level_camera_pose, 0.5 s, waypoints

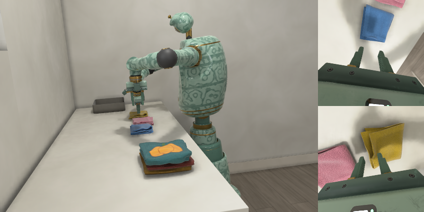R -166 415 1794, -4 95 31, -14 -31 94, 35. L -136 302 1476, 0 100 0, 99 0 14, 41. Base. Camera 1282, -1 22 98, 100 6 0
R459604699496595531486469594035 L466575619500600500599500514041 B500500500

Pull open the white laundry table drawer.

R458593700499599513479487597038
